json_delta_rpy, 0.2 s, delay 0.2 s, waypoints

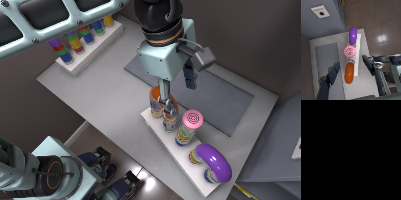R 411 -221 439, 1 -30 -95, -100 -6 0, 81. Base. Camera 223 -290 827, 32 29 -90, 60 -80 -5

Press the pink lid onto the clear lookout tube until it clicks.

{"done": true}
